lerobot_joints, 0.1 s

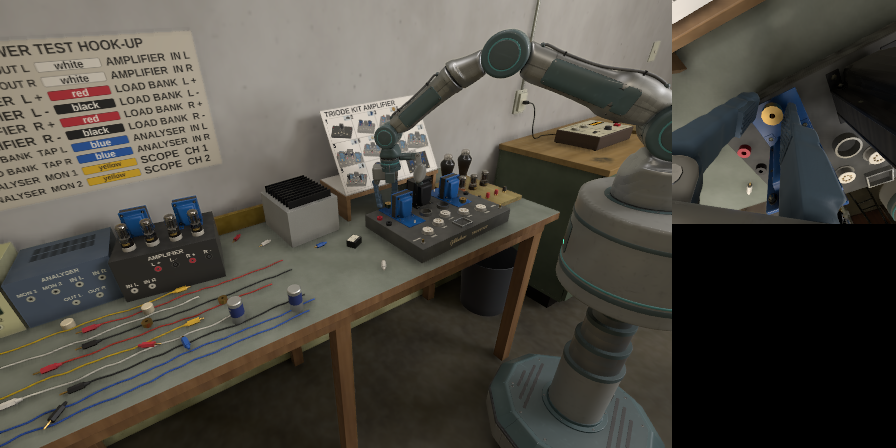R joints -14 60 71 -2 52 -106, 679 155 56, -5 -3 -100, -85 -52 6, 32. Torso joints 253. Base. Camera 82 1067 589, 61 -63 -49, -74 -67 -7
{"j1.pos": -13.9, "j2.pos": 60.5, "j3.pos": 71.3, "j4.pos": -1.5, "j5.pos": 51.5, "j6.pos": -106.2, "grip.pos": 36, "t1.pos": 253.3, "forward.pos": 0.0, "left.pos": 0.0, "turn_left.pos": 0.0}

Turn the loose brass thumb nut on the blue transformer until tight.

{"j1.pos": -14.0, "j2.pos": 60.4, "j3.pos": 71.3, "j4.pos": -3.5, "j5.pos": 50.8, "j6.pos": -131.4, "grip.pos": 36, "t1.pos": 253.3, "forward.pos": 0.0, "left.pos": -0.1, "turn_left.pos": 0.0}
